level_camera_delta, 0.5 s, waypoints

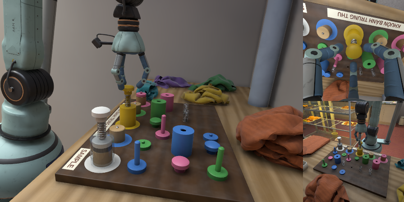R -65 141 601, 0 100 0, 49 0 87, 49, tips 0 -33 146, 28 16 146, -28 16 147. Base. Camera 297, 1 31 95, 100 -4 0

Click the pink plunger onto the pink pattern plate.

R530472481500500500481t500508499i494496499m508496499 B500500500
